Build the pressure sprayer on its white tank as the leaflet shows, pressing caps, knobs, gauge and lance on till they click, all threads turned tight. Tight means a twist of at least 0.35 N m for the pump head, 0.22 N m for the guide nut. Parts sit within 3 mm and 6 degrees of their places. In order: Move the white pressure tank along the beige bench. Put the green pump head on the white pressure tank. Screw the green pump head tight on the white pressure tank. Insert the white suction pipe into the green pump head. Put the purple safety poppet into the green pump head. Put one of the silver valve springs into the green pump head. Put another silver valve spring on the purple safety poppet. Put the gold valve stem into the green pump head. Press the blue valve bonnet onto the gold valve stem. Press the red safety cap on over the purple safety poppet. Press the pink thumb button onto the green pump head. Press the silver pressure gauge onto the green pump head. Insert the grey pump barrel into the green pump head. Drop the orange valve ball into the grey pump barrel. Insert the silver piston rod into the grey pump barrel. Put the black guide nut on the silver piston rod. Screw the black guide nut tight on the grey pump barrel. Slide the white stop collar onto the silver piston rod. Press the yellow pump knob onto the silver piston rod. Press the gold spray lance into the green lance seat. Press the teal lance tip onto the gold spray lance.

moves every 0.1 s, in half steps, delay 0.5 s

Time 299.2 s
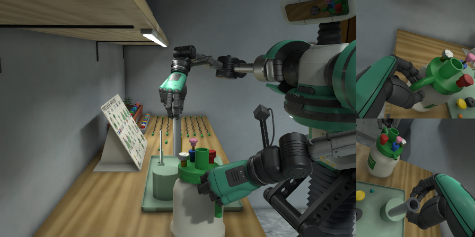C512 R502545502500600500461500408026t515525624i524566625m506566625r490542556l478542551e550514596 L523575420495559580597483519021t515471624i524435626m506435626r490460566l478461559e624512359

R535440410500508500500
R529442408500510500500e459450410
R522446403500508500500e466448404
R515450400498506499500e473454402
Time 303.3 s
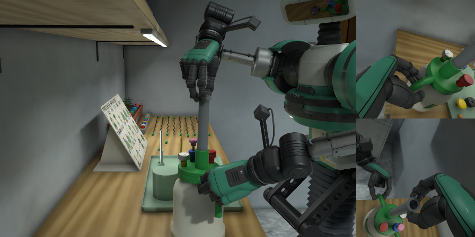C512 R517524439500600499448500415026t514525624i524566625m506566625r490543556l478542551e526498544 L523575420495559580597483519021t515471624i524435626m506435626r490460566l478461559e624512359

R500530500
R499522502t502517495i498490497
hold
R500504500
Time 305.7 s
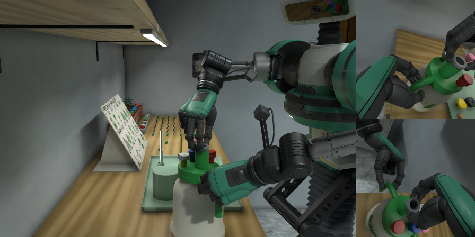C512 R516555439500600500448500415026t514525624i523566625m506566625r490543556l478542551e525511546 L523575420495559580597483519021t515471624i524435626m506435626r490460566l478461559e624512359

Rt500495500i500505500m500506500r500499502l500499501
Rt500496500r500497503
Rt501499500r500498506l500499504
hold
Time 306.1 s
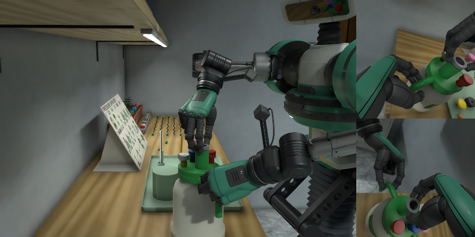C512 R516555439500600500448500415030t514523624i523568625m506567625r490543556l478542551e525511546 L523575420495559580597483519021t515471624i524435626m506435626r490460566l478461559e624512359

R500498500i500501500r500500503l501499506
R500494500r500500502
R500490500r500500502l501499504
R502486501r500500502
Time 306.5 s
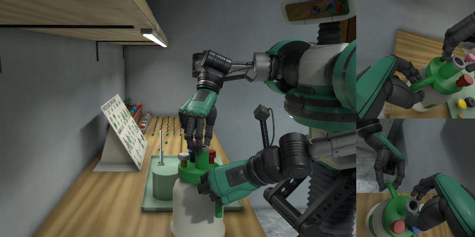C512 R516555439500600500448500415038t514519624i523572625m506572625r490541558l478541551e525511546 L523575420495559580597483519021t515471624i524435626m506435626r490460566l478461559e624512359

R502480501r500500502l500500501
R505464509500494500500r500500502
R511452522500488500500e503480525
R522466552500482500500e507488557
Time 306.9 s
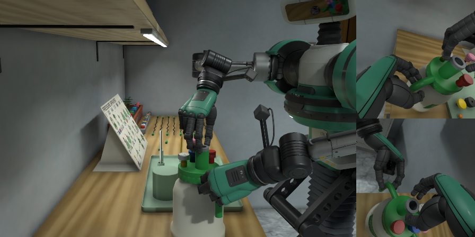C512 R516554439500600500448500415039t515520624i524574625m506574625r490540563l479539558e525511546 L523575420495559580597483519021t515471624i524435626m506435626r490460566l478461559e624512359

R531490577500474500500e513502583
R534524592500470500500e521522597
R531546588501470498500e527532598
R528568580501470498500
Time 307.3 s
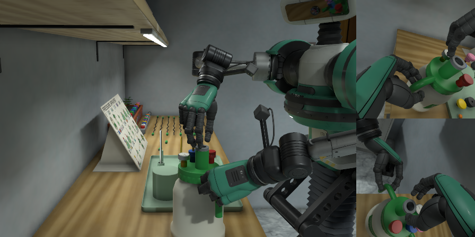C512 R517550439500600500449500414039t515520624i524574625m506574625r490540565l479539559e525509547 L523575420495559580597483519021t515471624i524435626m506435626r490460566l478461559e624512359

R524576573501470498500
R523584566501470498500
R519588560501470498500
R519592553500470500500
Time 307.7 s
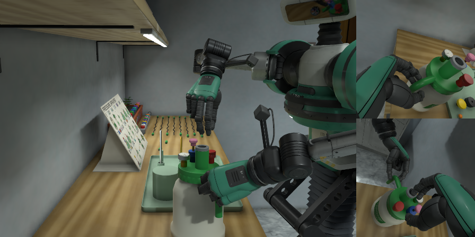C512 R522548455499600500466499406039t515520624i524574625m506574625r490540566l479539559e529511566 L523575420495559580597483519021t515471624i524435626m506435626r490460566l478461559e624512359

R521592550500470500500e531530536
R523594544500468500500e525526528
R521596539500470500500
R522598535501470498500
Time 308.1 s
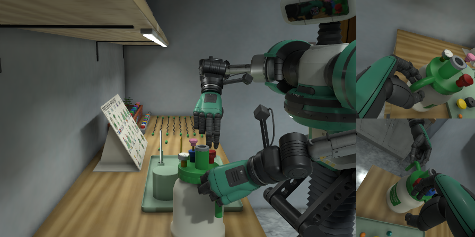C512 R527564469500600500487500401039t515520624i524574625m506574625r490540566l479539559e536520580 L523575420495559580597483519021t515471624i524435626m506435626r490460566l478461559e624512359

R520596530500472500500
R516578519500476500500
R509556510502484501500
R504528502
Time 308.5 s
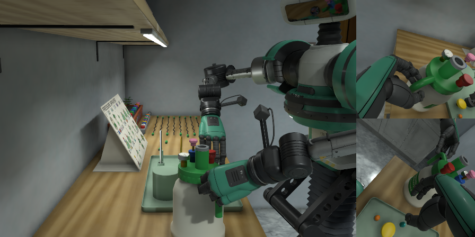C512 R530581478500600499505499400039t515520624i524574625m506574625r490540566l479539559e541524585 L523575420495559580597483519021t515471624i524435626m506435626r490460566l478461559e624512359

hold
R500500500
hold
hold
